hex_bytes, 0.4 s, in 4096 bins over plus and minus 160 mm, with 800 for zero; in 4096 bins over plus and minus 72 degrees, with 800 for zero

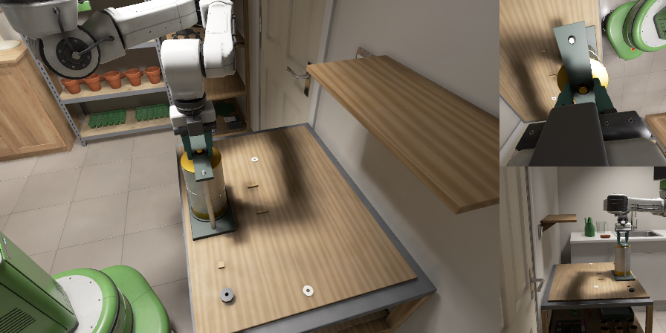R -133 418 518, 0 100 0, -97 0 -25, 40. Base. Camera 658, -1 67 74, 100 2 0

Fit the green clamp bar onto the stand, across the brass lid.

7FF7FE860800800800682800800800
